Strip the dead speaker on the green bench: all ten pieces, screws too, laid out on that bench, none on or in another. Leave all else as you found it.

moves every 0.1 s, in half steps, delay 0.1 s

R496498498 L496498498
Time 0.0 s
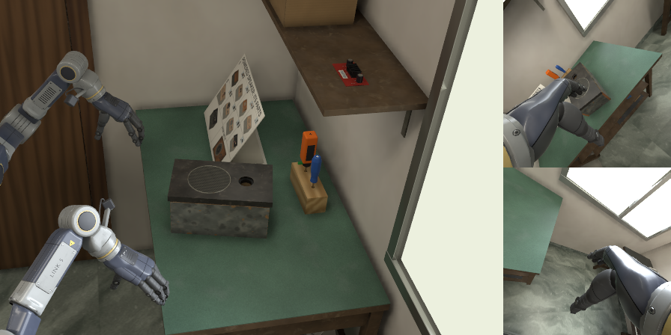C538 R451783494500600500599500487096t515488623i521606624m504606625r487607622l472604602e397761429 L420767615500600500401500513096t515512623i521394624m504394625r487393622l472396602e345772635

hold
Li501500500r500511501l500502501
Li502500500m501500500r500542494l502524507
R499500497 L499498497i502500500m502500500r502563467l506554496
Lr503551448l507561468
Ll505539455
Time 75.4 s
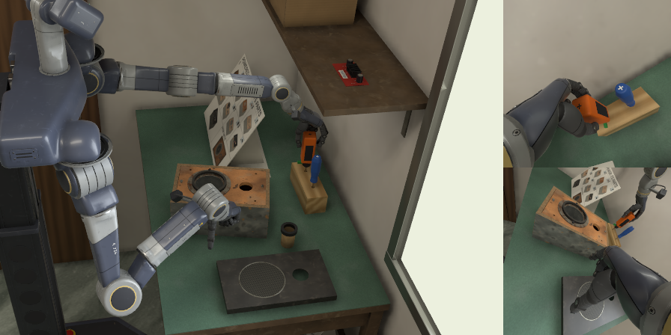C538 R494807568500600500530500595072t515488623i515606624m506544575r490541566l479540559e438790496 L564805674502600497403501478052t515487625i524420625m506420626r490460567l479461559e460744660

R484500529500502500500t500512502i500488502 L494466497
R471500555501506499500t500513501i500488501e511504518 L494450500
R461498581501510499500t500510498i500488494 L496440502
R453500598501510499500t500509493i500489489 L492438500
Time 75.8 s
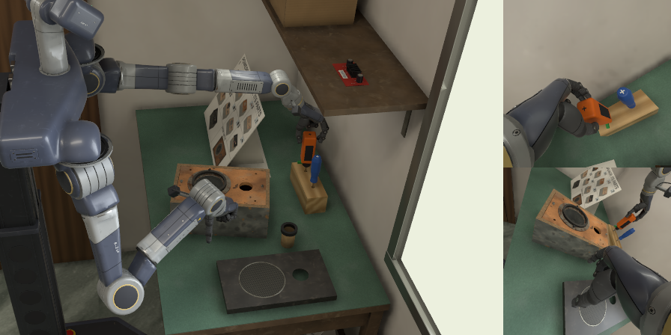C538 R491807575500600500532500595055t515499625i515594626m506544574r490541566l479540559e439790498 L564799674502600497403501478052t515487625i524420625m506420626r490460566l479461559e459743663

R449502605501510499500t500511486i501488483 L486438501
R448506610503512500500t501511484i501490487 L466440507e473484546
R448510610504512498500t501511488i501490493 L438438514501502501500
R448516610503512497500t501512494i501490499 L414438519
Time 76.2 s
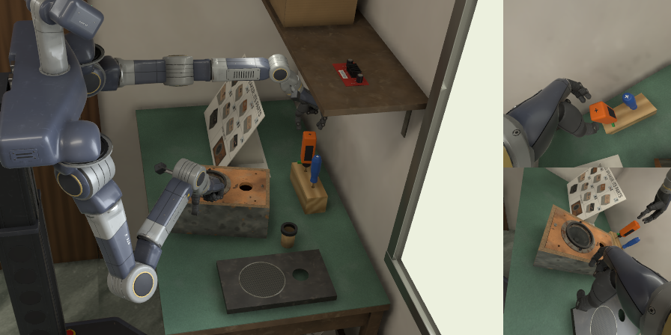C538 R480808597500600501540499592032t516513612i516578609m506544574r490541566l479540559e445791508 L561786674502600498403501478052t515487625i524420625m506420626r490460566l479461559e456739670

R446520608503512497500t501510498i502489500 L403436519503502503500
R452524602503512497500t501510500i501495500e544484571 L405436521
R457524594504510498500t500504500i500500499e538480571 L412440519502500504500
R466520575503508500500t499497499i500498499m500500499r500500499 L428450513
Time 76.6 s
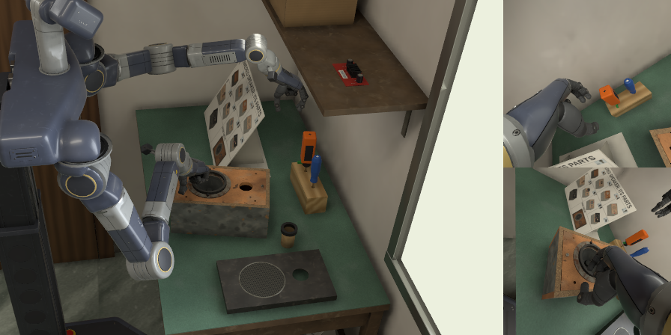C538 R469812621501600502548498588014t517526606i518566608m506544574r490541566l479540559e455789523 L542772679502600500402501479052t515487625i524420625m506420626r490460566l479461559e440740685

R476512549503506500500t500497499i500498500m499500500r500499500 L448462506
R487506526t501501500 L469478501
R495502509501502499500r500500501 L487490499
Rt500504500 L497496497
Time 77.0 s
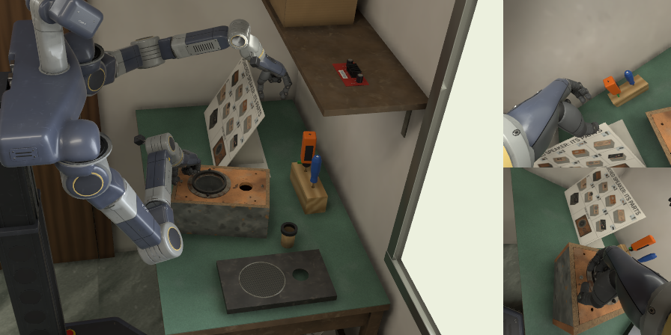C538 R463816633502600503551497586014t517526606i518565607m506543574r490540566l479540559e458786533 L530765682500600500402500478052t515487625i524420625m506420626r490460566l479461559e432739691

Rt500502499i501496499m501500499r500501499
Rt500502500i500499500m501500500r500500499
Rt500502499i500497499
Rt500500501i499501501r500500501
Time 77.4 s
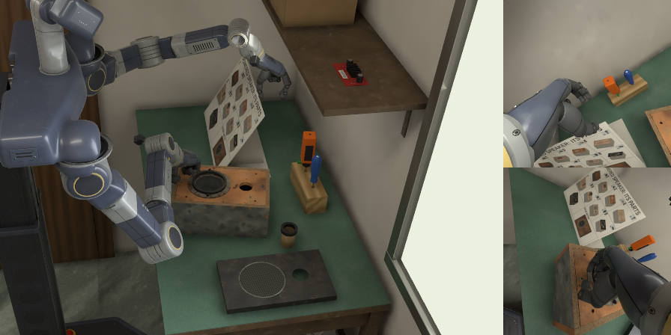C538 R463816634502600503552497585008t517530606i518563607m507543574r490540565l479540559e458786534 L530764682500600500402500479052t515487625i524420625m506420626r490460566l479461559e432739691

L500498497
Le503494500
Ri500501500
hold
hold
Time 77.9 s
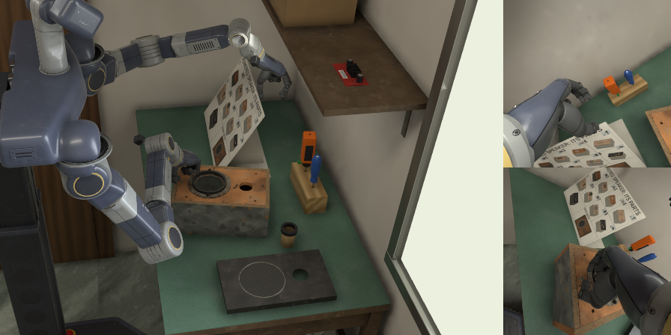C538 R463816634502600503552497585009t517530607i518564608m507543574r490540566l479540559e458786534 L530764682500600500402500479052t515487625i524420625m506420626r490460566l479461559e432738691

R500502497
R498506496
R498512496
R498516496
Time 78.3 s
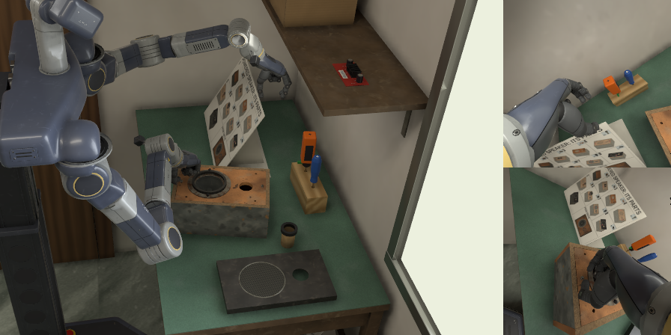C538 R463817633502600503552497585009t517530607i518564608m507543574r490540566l479540559e458787533 L530764682500600500402500479052t515487625i524420625m506420626r490460566l479461559e432738691

R498518496
R498518496
R498514496
R500508497
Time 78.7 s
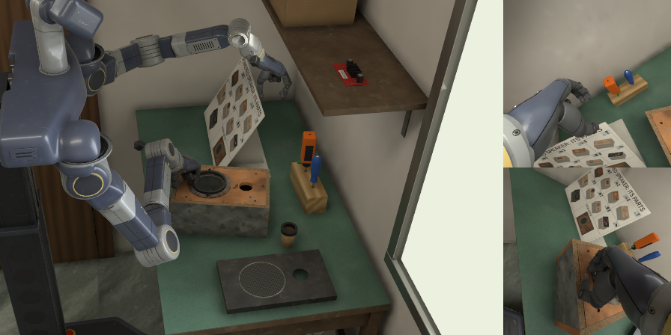C538 R463821633502600503552497585009t517530607i518564608m507543574r490540566l479540559e456788532 L530764682500600500402500479052t515487625i524420625m506420626r490460566l479461559e432738691

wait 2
R499502499
hold
Rt500504500i500496500
Rt500505500i500495500
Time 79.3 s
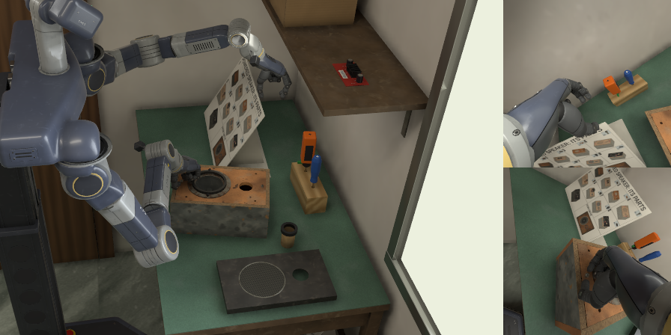C538 R463821633502600503552497585009t518530606i518564608m507543574r490540566l479540559e456788532 L530764682500600500402500479052t515487625i524420625m506420626r490460566l479461559e432738691

Ri501495500
Ri501495500
Ri501495500
Rt500501500i500495500
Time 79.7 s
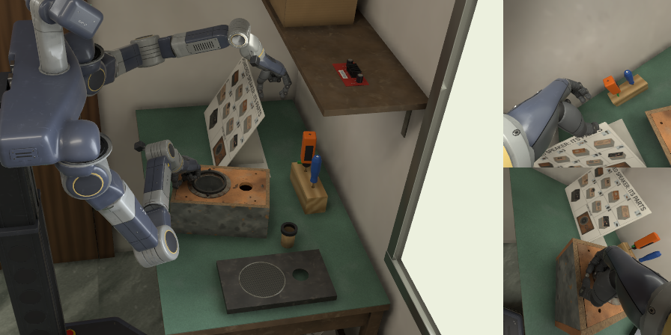C538 R463821633502600503552496585001t517535606i519558608m507543574r490540566l479540559e456788532 L530764682500600500402500479052t515487625i524420625m506420626r490460566l479461559e432738691

R497500497t500502500i499500500
Rt500499500i500499500r500500499
Rt500501499i500498499m500500498r500500497l500500498
Rm500500497
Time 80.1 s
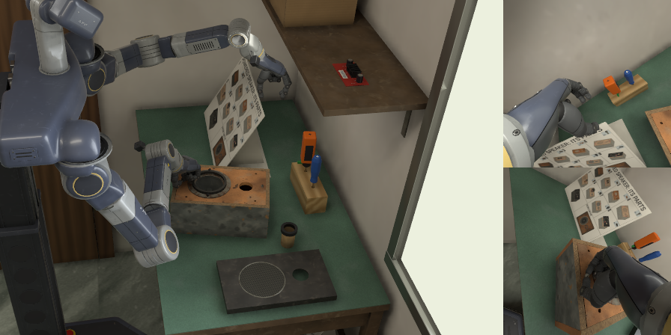C538 R463821633502600503552496585000t517535606i519557608m507543574r490540566l479540559e456788532 L530764682500600500402500479052t515487625i524420625m506420626r490460566l479461559e432738691

Rt500502499i500497499m500500497r500500497l500500497
Rm500500497r500500497
R497502497501498501500m500500497l500501498
R498502496501496501500m500500497r500501498
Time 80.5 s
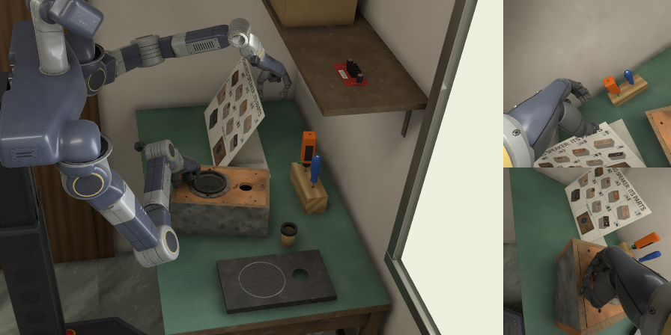C538 R463821633502600503552496585000t517535606i519556608m507544570r490540562l478540556e456788532 L530764682500600500402500479052t515487625i524420625m506420626r490460566l479461559e432738691

R498500496500494500500l500500499
R497500497499494499500r500501499
R497502497500494500500
R497502497500494500500
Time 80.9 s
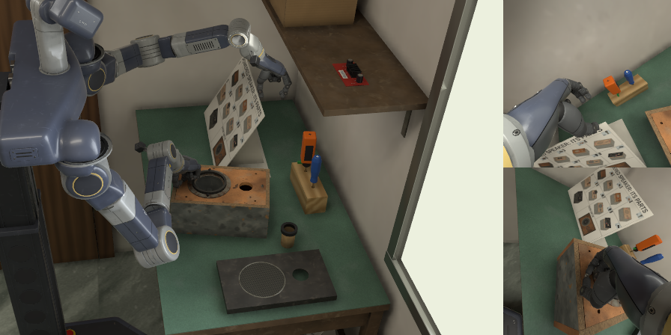C538 R463821633502600503548496587000t517535606i519556607m507543568r490541560l478540555e456788532 L530764682500600500402500479052t515487625i524420625m506420626r490460566l479461559e432738691

R497500497500494500500
R497500497500494500500
R498498496
R497496497500498500500
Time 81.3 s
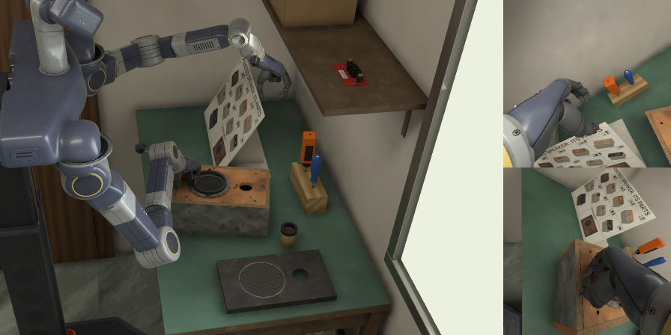C538 R464821633501600503545496589000t517535606i519556608m507543568r490541560l478540555e456788531 L530764682500600500402500479052t515487625i524420625m506420626r490460566l479461559e432738691

R497492497
R497490497i501497499
R498488496
R500488497i501496498
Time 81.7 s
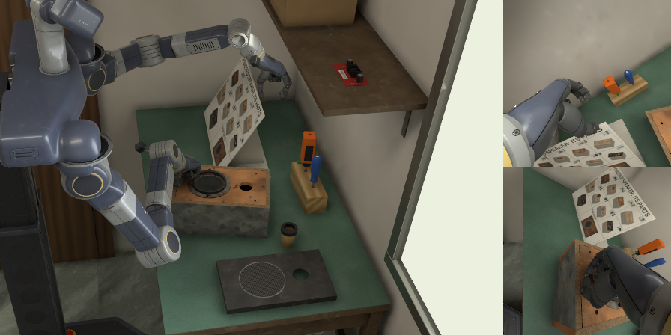C538 R463820633501600503544497590000t517536605i519556608m507543568r490541560l478540555e457787531 L530764682500600500402500479052t515487625i524420625m506420626r490460566l479461559e432738691

R500490497t500502500r500500499
Ri500498499
hold
Rr500500501l501500500
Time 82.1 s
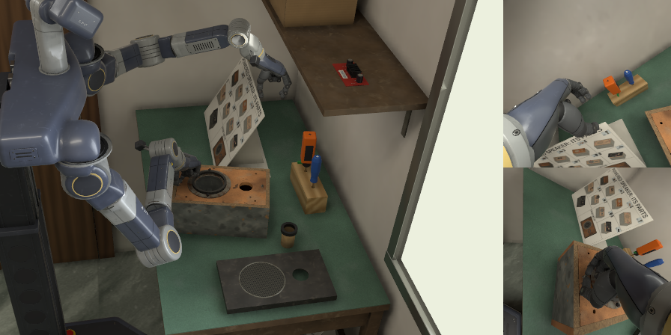C538 R463819633501600503544497590000t517535606i519554608m507543568r490541560l478540555e457787531 L530764682500600500402500479052t515487625i524420625m506420626r490460566l479461559e432738691

hold
hold
hold
R500486494
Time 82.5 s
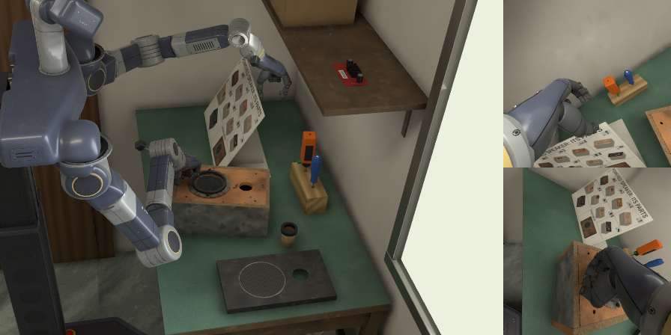C538 R463819633501600503544497590000t517536606i519555608m507543568r490541560l479540555e457787531 L530764682500600500402500479052t515487625i524420625m506420626r490460566l479461559e432738691

R504472490
R520468472500498500500e512494481
R536472452500496500500e508498461
R551470433500494500500e502502448
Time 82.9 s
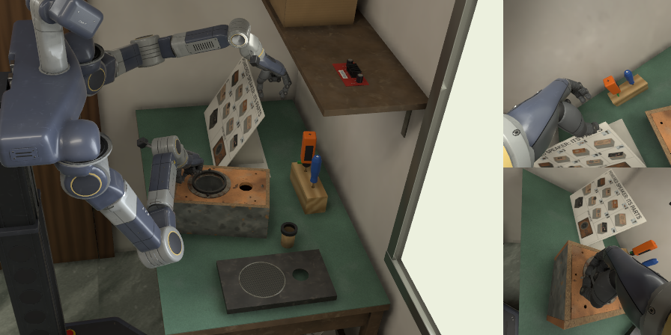C538 R467813629501600503543496590000t517536606i519555608m507543568r490541561l479540555e459786530 L530764682500600500402500479052t515487625i524420625m506420626r490460566l479461559e432738691

R559468421500494500500e496502442
R562470416500494500500e492500441
R557482411500492500500e485502440
R545508408499492501500t500503498
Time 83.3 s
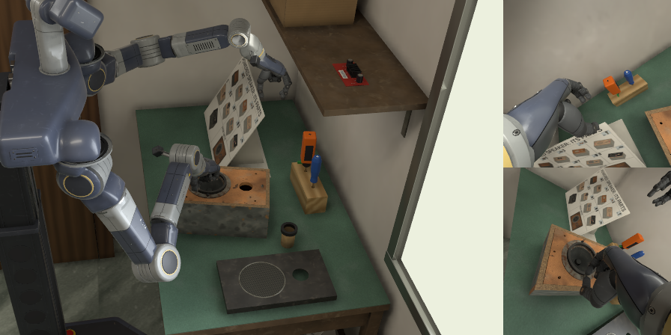C538 R480807613501600504539496592000t517536606i519555608m507543568r490541561l479540555e457787517 L530764682500600500402500479052t515487625i524420625m506420626r490460566l479461559e432738691

R530536405497494500500
R514560412499496499500r500500499
R503572423500496500500e385532489 L497498497
R498558443e402524515
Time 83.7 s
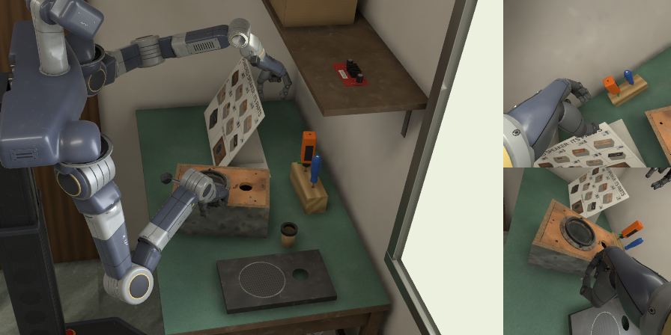C538 R486816594501600504535496594000t517536606i519555608m507543568r490541560l479540555e442792506 L530764682500600500402500479052t515487625i524420625m506420626r490460566l479461559e432738691

R497538462497498500500e426518533
R499530469e430516555
R500530470e411512602
R499528472499498499500e420502616
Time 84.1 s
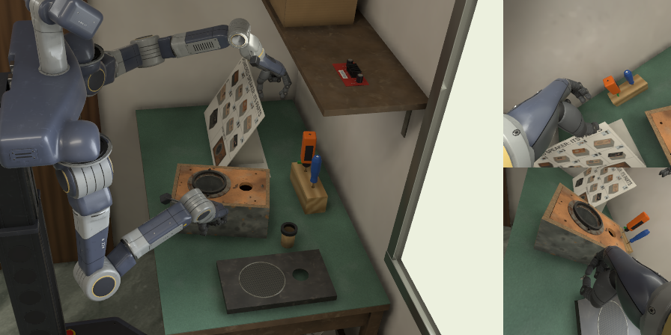C538 R486825586501600504534496594000t517536606i519555608m507543568r490541560l479540555e422797513 L530764682500600500402500479052t515487625i524420625m506420626r490460566l479461559e432738691

R496534466e441492593
R491556448499496501500e454488564
R493568437499496501500e472490536
R496564445500496500500e486494515
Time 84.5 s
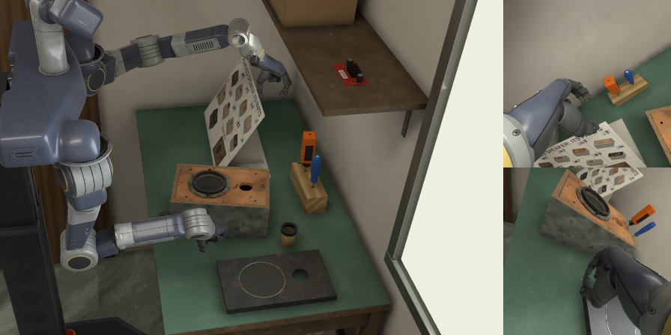C538 R485835577500600504532496595000t517536606i519555608m507543568r490541560l479540555e406796535 L530764682500600500402500479052t515487625i524420625m506420626r490460566l479461559e432738691

R497554462
R498546479
R498538490
R498526496499500499500
